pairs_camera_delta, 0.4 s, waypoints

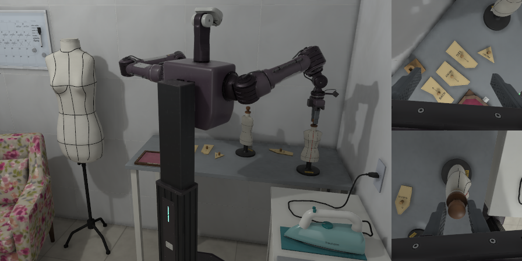R 620 -52 1692, 0 94 33, -4 33 -94, 33. L 3 -176 1957, 34 82 47, 40 32 -86, 110. Base. Camera 816, 0 -94 -34

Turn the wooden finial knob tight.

R: position x=+0 y=+0 z=+0 rotation rx=+0.1 ry=-47.1 rz=-16.9 | L: position x=+0 y=+0 z=+0 rotation rx=-0.1 ry=+0.0 rz=-0.3 | base forward=+0 left=+0 turn_left=+0.0
